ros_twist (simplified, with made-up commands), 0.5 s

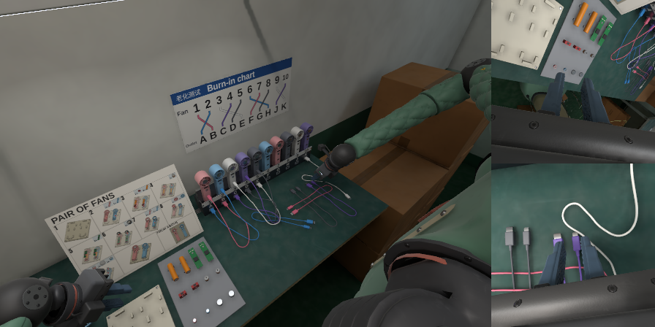R 610 -312 52, 47 6 -88, 13 -99 0, 22. L 486 513 255, 14 -48 -87, 24 -83 50, 24. Base. Camera 122 372 842, 64 -40 -66, -57 -82 -5

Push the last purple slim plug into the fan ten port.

right_twist: {linear: {x: -0.002, y: -0.001, z: -0.025}, angular: {x: -0.01, y: 0.00, z: -0.06}}
right_gripper: {position: 0.017}
left_twist: {linear: {x: -0.001, y: 0.000, z: 0.000}, angular: {x: 0.00, y: 0.00, z: 0.00}}
left_gripper: {position: 0.024}
cmd_vel: {linear: {x: 0.000, y: 0.000}, angular: {z: 0.000}}
